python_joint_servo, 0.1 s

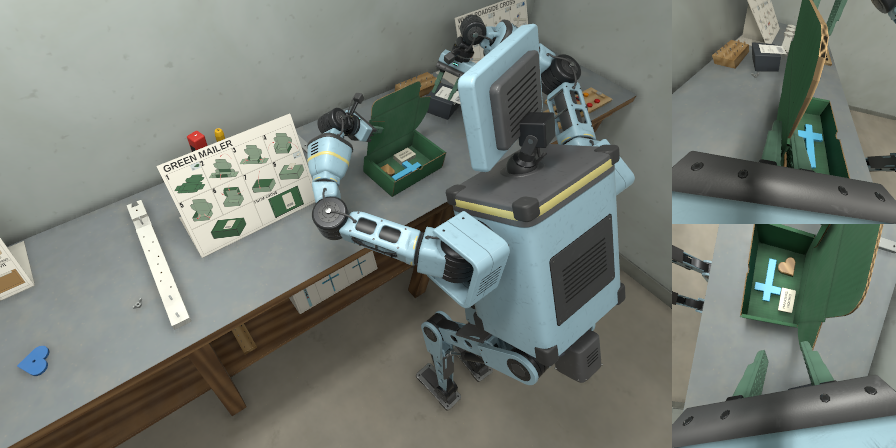R joints 145 36 -87 79 -65 95 -67, 567 -172 240, 5 28 -96, 89 42 17, 47. L joints 115 35 -67 78 -55 67 -52, 608 69 174, 0 -87 -50, -100 0 -2, 8. Torso joints 332. Base. Camera -219 819 1053, 51 -36 -78, -57 -82 0
right.servo_j([2.536, 0.621, -1.514, 1.387, -1.134, 1.663, -1.173])
right.gripper.move(0.047)
left.servo_j([2.012, 0.608, -1.169, 1.368, -0.953, 1.165, -0.915])
left.gripper.move(0.008)
torso.move(0.332)
base.move(0.000, 0.000, 0.000)

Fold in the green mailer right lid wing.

right.servo_j([2.536, 0.586, -1.518, 1.272, -1.140, 1.652, -1.099])
left.servo_j([2.012, 0.606, -1.171, 1.367, -0.955, 1.165, -0.914])
left.gripper.move(0.000)
